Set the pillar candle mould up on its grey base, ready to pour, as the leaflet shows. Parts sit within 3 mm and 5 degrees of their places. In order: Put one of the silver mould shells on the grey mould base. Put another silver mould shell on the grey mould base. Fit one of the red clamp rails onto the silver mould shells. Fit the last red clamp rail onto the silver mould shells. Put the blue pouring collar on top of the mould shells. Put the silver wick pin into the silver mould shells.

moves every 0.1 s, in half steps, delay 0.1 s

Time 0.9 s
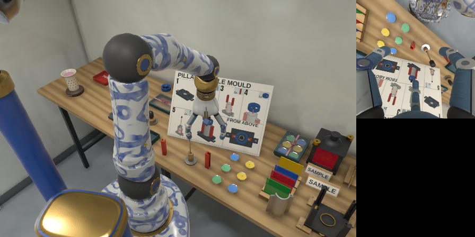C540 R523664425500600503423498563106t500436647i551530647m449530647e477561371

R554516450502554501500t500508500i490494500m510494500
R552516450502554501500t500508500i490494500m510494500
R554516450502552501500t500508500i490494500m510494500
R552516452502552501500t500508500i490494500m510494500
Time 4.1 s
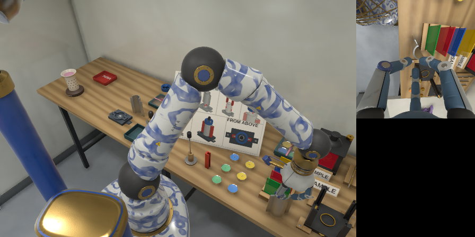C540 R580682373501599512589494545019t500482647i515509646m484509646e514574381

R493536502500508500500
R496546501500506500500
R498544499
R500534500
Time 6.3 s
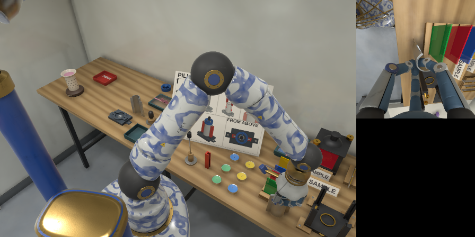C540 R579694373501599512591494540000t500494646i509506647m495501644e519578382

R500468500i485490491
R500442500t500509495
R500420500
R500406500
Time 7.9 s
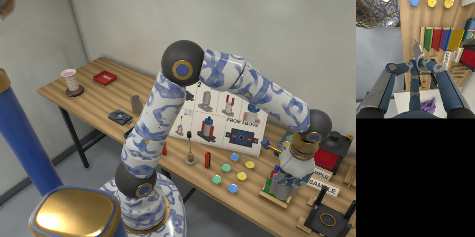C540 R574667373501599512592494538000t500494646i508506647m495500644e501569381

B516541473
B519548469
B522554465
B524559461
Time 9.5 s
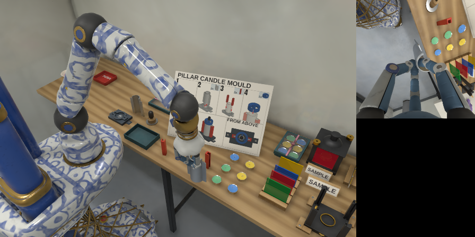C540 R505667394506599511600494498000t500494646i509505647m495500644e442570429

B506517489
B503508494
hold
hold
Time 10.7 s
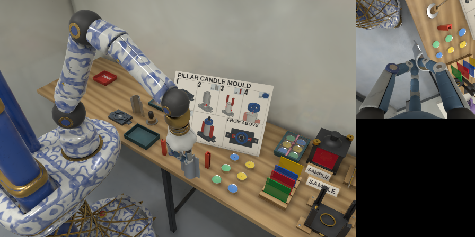C540 R500665400507599510600494495000t500494646i510504647m496500644e436568435

R484452585
R480446600
R479446606502498501500
R475448611
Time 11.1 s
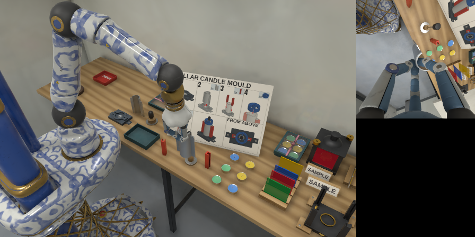C540 R496655420507599510600493495000t500494646i510504647m496500644e421563438

R474454609
R467460611
R462466612
R456476613501498502500
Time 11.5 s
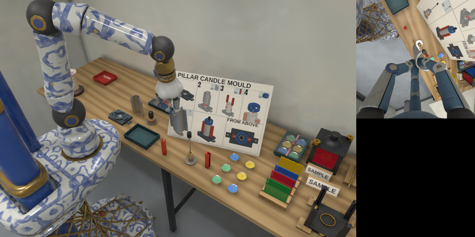C540 R490646444507599511600493495000t500494646i510504647m496500644e407561436

R449488609
R441500607
R434508603
R429518599504498501500i487489491
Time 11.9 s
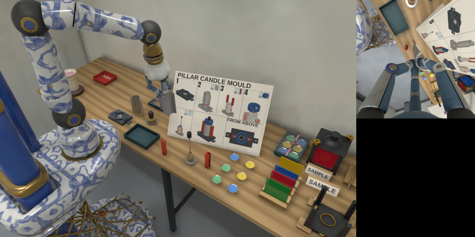C540 R479646463507599510600494496000t500494646i510504647m496500644e402560434

R426526594
R420532587
R415538579
R412542574i487490491
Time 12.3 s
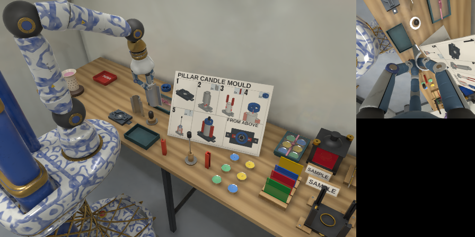C540 R461652485507599511600494497000t500494646i510504647m496501644e396561432

R411544572
R406544566
R403542562502498501500
R398540558
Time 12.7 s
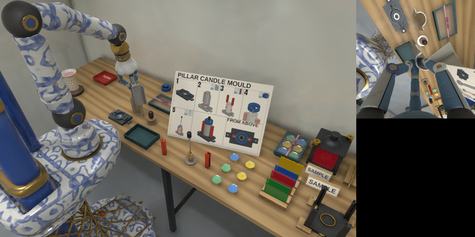C540 R441662499507599512600493497000t500494646i510504647m496501644e396561433

R397540554503498503500
R396544549
R408550542
R437566529
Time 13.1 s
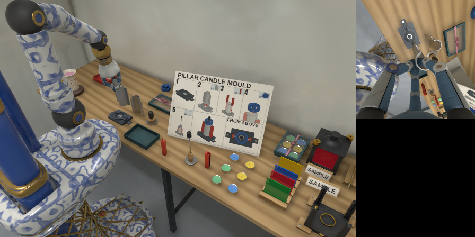C540 R421671509507599512600493498000t500494646i510504647m496501644e398560439

R464578518
R486568507
R496550501
R499524498i486490491
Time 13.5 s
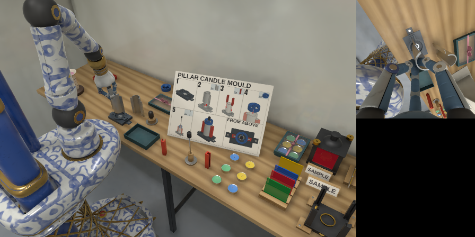C540 R416684512506599513600494498000t500494646i510504647m496501644e404562450

R500508500
hold
hold
R501500498502508501500
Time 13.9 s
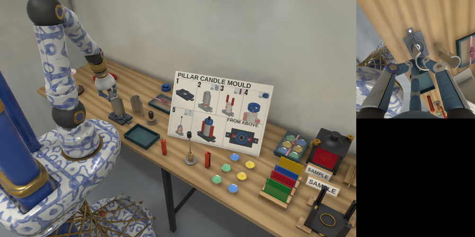C540 R416686512506599513600494498000t500494646i510504647m496501644e404562451

R501502498502514501500
R499504498502518501500
R499504498502520501500
R497504497502522501500
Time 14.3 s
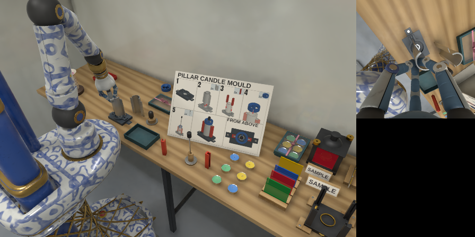C540 R416686511507599514599495488000t500494646i510504647m496501644e404562451

R497506497504522501500
R499512498502514501500
R499516498
R500518500
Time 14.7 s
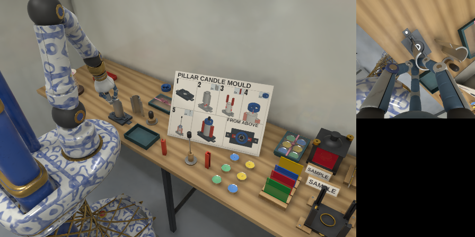C540 R415688511508599514597496475000t500494646i510504647m496501644e404562452

R500516500
R501512498i485492491
hold
Ri484494491
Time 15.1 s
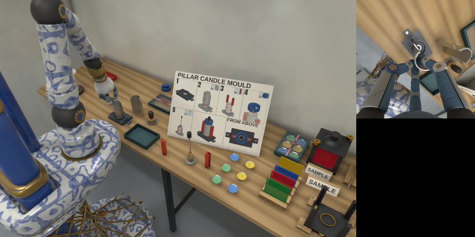C540 R415690511508599515597496476000t500494646i511502647m497501643e405562455

hold
Rt500507496i488495494m506497496
Rt500502499i496498498m502499499
Rt500499500i501500500m499500500
R504504499t500499500m499501500
Rt500499500i501501500m498501500
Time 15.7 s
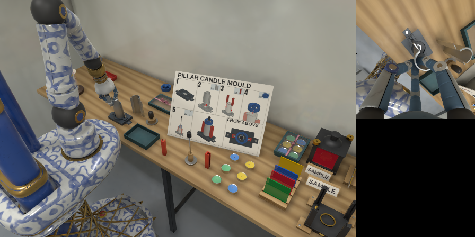C540 R415691511508599514597496476002t500492647i513503647m495501644e406563455

Rt500498500i501502500m498501500
Rt500494499i503504499m495503500
R500500500t500492500i505506499m492505502
Ri503505499
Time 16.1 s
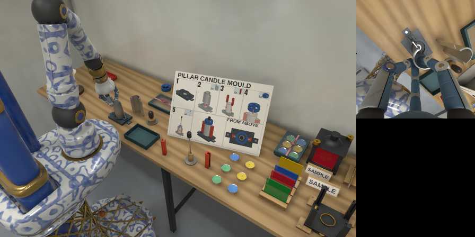C540 R415691511508599514597495476008t500488646i515505647m492503644e406563455

Ri501503500m494504502
Ri499501500
Rm498502501
Ri499500500
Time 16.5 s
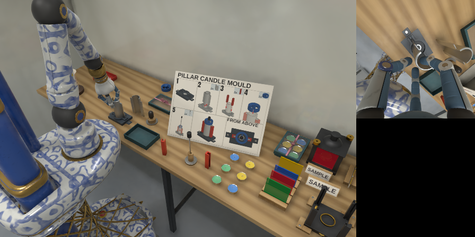C540 R415691511508599514597495476019t500483647i516509646m485508646e406563455

hold
hold
hold
hold
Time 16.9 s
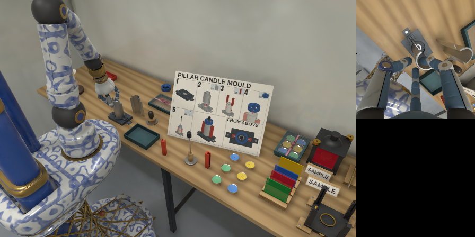C540 R415691511508599514597495476019t500483647i516509646m485508646e406563455

hold
R500482500
R500462500
R502438501500498500500
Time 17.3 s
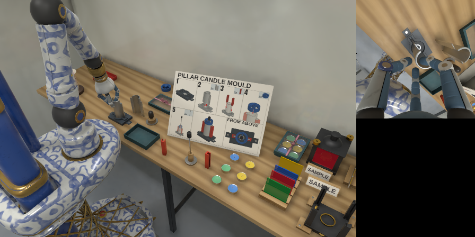C540 R415688511508599514597495476019t500483647i516509646m485509646e405562454

R509428504498492499500
R524442512492474500500
R540468523487454501500
R552492530485442502500
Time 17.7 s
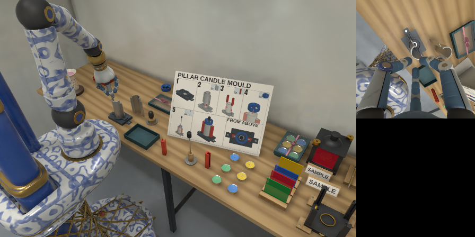C540 R420676513506599511600495494019t500483647i516509646m485509646e402561446

R556502531485438502500
R556506531486436505500
R556508531486436505500
R556512531488434505500
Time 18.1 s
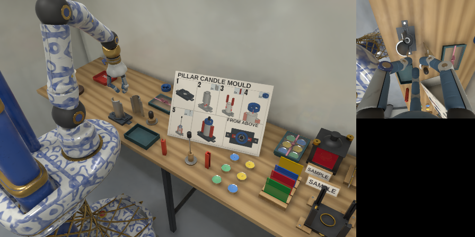C540 R431676519500600501592500539019t500483647i516509646m485509646e411564458

R556516531490434508500
R553518528491438510500
R549518525492444508500
R536516520494458507500
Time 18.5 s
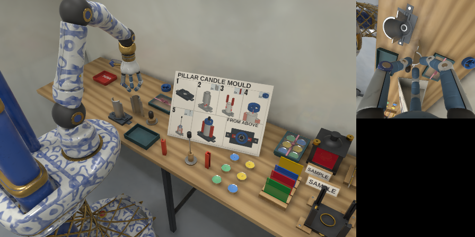C540 R441680524495600493569508572019t500483647i516509646m485509646e420568466

R523512514497472505500
R511506507499486502500
hold
R500498500
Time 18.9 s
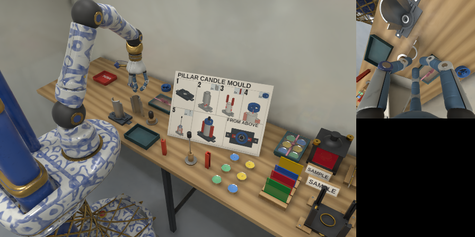C540 R446682527493599490555512583019t500483647i516509646m485509646e427572471

hold
hold
hold
R499512498
R497528497
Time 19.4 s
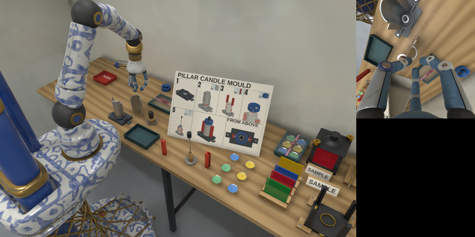C540 R446682527494599490555512583019t500483647i516509646m485509646e427572471

R499544498
R499552498
R499546498
R498534499e517514513
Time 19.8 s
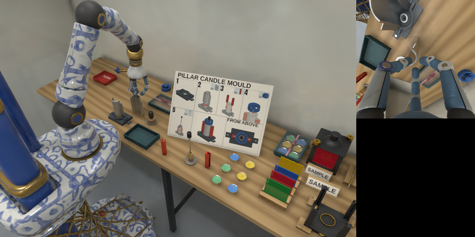C540 R445691526493599490555512583019t500483647i516509646m485509646e430576475

R500518500
hold
hold
hold
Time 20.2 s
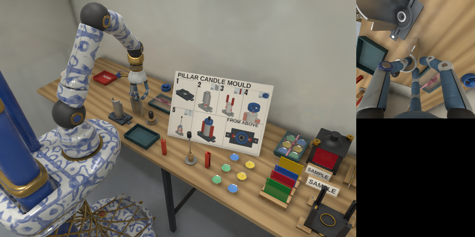C540 R445695526494599490555512583019t500483647i516509646m485509646e431577476

hold
Rt500504499i498499500m502499500
Rt500506499i496498500m504498500
Rt500505500
Rt500504500i496498500m504498500
Rt500504500i496498500m504498500
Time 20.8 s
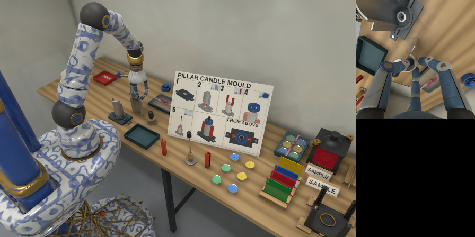C540 R445695526494599490555512583011t500488646i513507646m488507646e431577476

Rt500505500i496498500m504498500
Ri496498500m504497500
Rt500501499i498499499m502498499
Rt500505496i493495495m507495495
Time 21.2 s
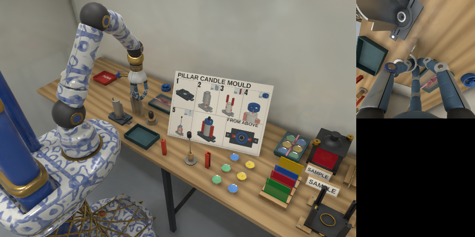C540 R445695526494599490555512583005t500491647i510506647m491506647e431577476

Rt500509494i489493492m512493492
R500496500t500511494i489492493m512492492
R500480500i491493494
R500462500i492493495m509492494
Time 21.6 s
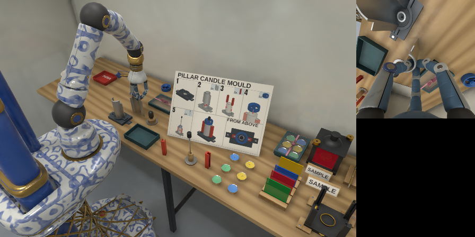C540 R445694526494599490555512583001t500491646i507505645m494505645e431576475

R500452500
R500454500t500511494m508492494
R500470500
hold
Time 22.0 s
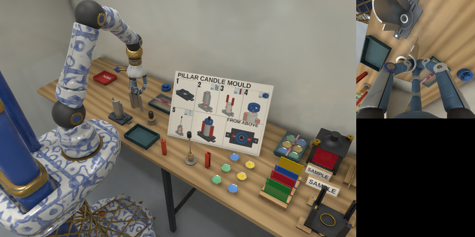C540 R445685526494599490555511583001t500491646i507505645m494505645e428573472

hold
hold
R501484498i493492495m508491494
R500466500
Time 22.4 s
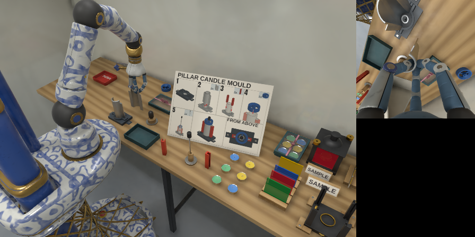C540 R445684526494599490555512583001t500491646i507505645m494505645e427573471

R494444500
R481434501500504500500
R450448501498512499500
R421474502498520499500i494492495m507490494
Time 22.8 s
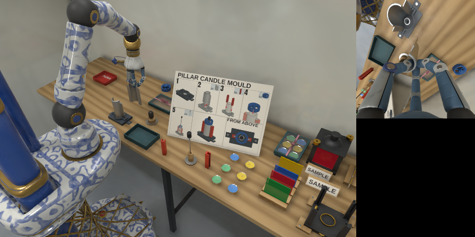C540 R443674527494599490556511582001t500491646i507504645m494504645e424570467

R423508501498518499500
R441534497498514499500
R464552488
R476556481
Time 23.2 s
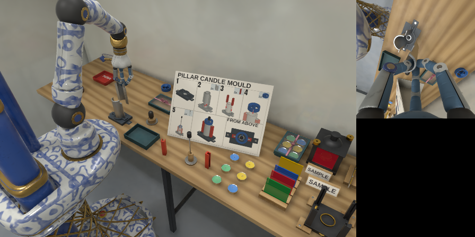C540 R428676526493599490566512574001t500491646i507504645m494504645e418568467

R484548481
R491534487
R496518493i495492496m506490494
hold
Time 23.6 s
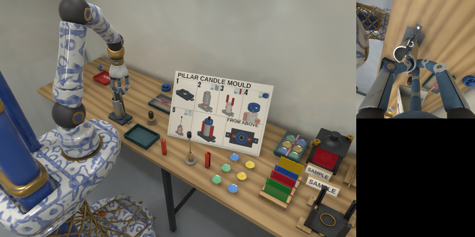C540 R425685523493599490566512574001t500491646i507504645m494504645e419569470

hold
hold
R494504490502502501500
R488508484
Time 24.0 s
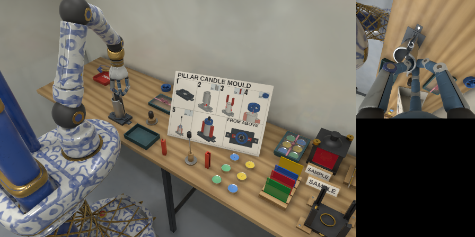C540 R425686523493599490566512574001t500491646i507504645m493504645e419569470

R491512487
R495516495502500501500t500512493i496492496
R499518498
R499516498
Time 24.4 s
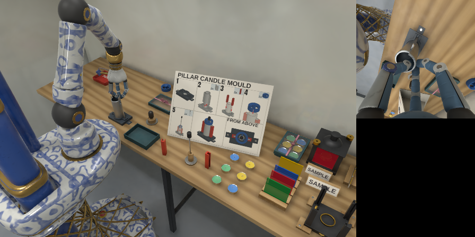C540 R423689521493599492567511574001t500490646i507504645m494504645e419569469

R500510500m505490495
hold
hold
Rt500513493i497493497
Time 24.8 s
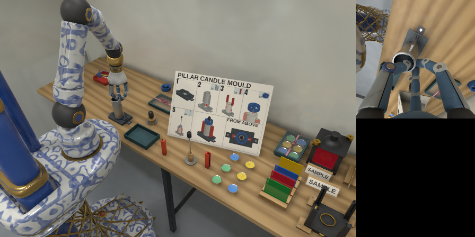C540 R423691521493599492567511574001t500490646i507504645m494504645e419570470

Rt500510495i497495498m504494497
Rt500503498i499498499m501497499
R500498500t500499500i501500500m499500500
Rt500499500i501500500m499500500
Rt500499500i502501500m498501500
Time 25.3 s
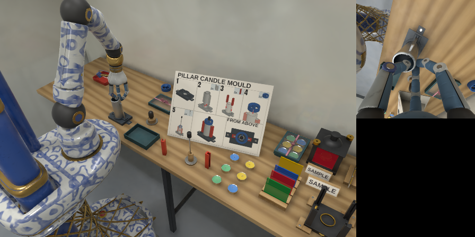C540 R423691521493599492567511574003t500488647i508504645m493504646e419570470

Rt500498500i502501500m498501500
Rt500495500i505503500m494503500
Ri505503500m493503500
Rt500496500i505503501
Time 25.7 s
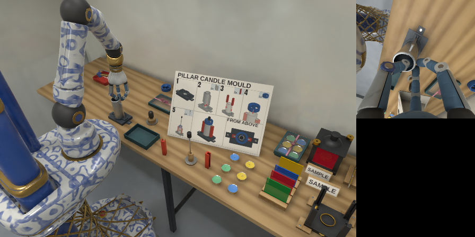C540 R423691521493599492567511574008t500486647i510505645m490506646e419570470

R500496500m497502501
R500484500t500494500i507504501m494504501
R501466498
R510446492500498500500
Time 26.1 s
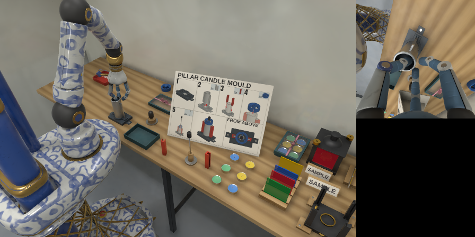C540 R423688521493599492566511574023t500480647i517509646m483510646e418568468

R525438484500496500500
R556462469502492499500
R583492451502488499500
R595510438502486499500
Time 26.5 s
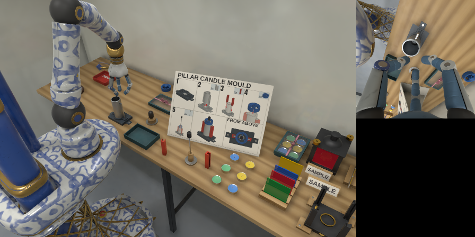C540 R431679516494600493563509577030t500477647i520511647m480512647e416565459

R592514431502486499500
R588512424503484497500
R585512419503484497500
R578512415503484497500
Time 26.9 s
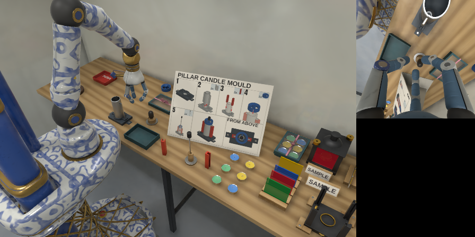C540 R450682501495600495554507584030t500477647i520511647m480512647e419564454

R573512411503484497500
R568510404503484497500
R561510400503484497500
R553510398503484497500
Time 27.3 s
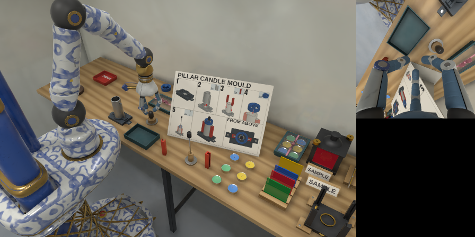C540 R465684481497600497544504589030t500477647i520511647m480512647e422564448

R551510393501484496500
R542510395501486496500
R536510402501486496500
R525506426501490496500
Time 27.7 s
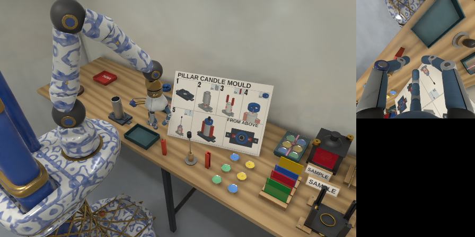C540 R474686462499600499535501593030t500477647i520511647m480512647e423564443

R516504453501494498500
R506502479
R502500492498498499500
hold
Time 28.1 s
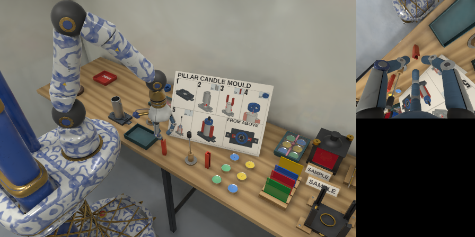C540 R478687451500600501531500595030t500477647i520511647m480512647e425564440

hold
R500510500
R498522499500498500500
R496538499500496500500
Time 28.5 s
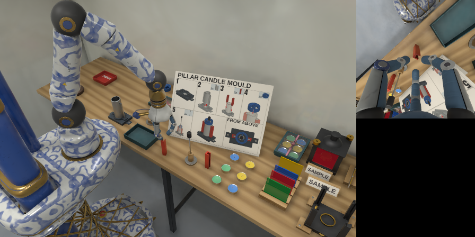C540 R478688451500600500530500595030t500477647i520511647m480512647e426565441

R497546497
R501542498
R500530500
R500516500
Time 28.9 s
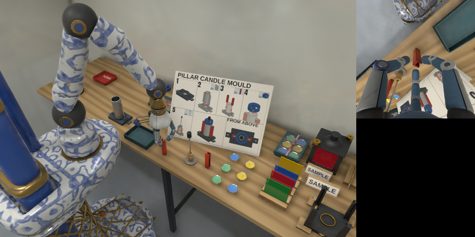C540 R478697450500600500528500596030t500477647i520511647m480512647e433567442

hold
R500500500
hold
Rt500503500i498499500m502499500
Rt500505500i493496500m507496500
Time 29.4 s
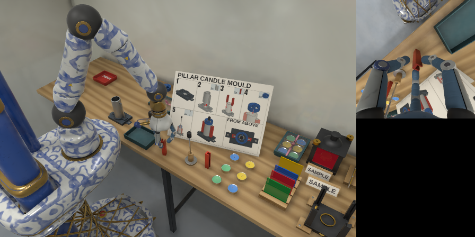C540 R478698450500600500528500596030t500477647i520511647m480512647e434568442

Rt500505500i491495500m504497500
Rt500505500i495498500m505497500
Rt500505500i496498500m505497500
Rt500502499i497499498m504498498
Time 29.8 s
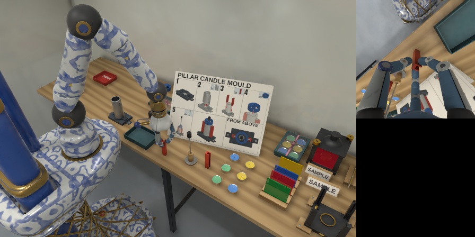C540 R478698450500600500528500596017t500484647i514508647m485508647e434568442

Rt500505497i491496495m509496495
Rt500508495i486493492m513493492
Rt500510495i483492491m516492491
Rt500508496i484493491
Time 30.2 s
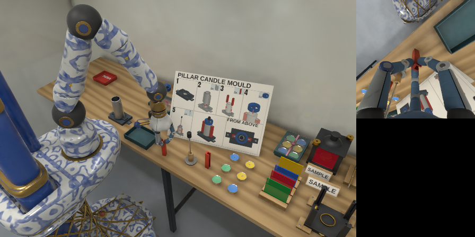C540 R478698450500600500528500596012t500487645i513506646m486506646e434568442

R500496500
R500480500m516494491
R500462500
R500454500
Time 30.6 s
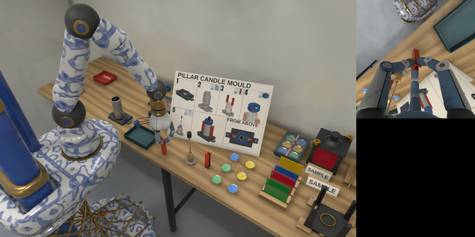C540 R478694450500600500528500596012t500488645i513505646m486506646e430566441

R500456500
R500472500
hold
hold
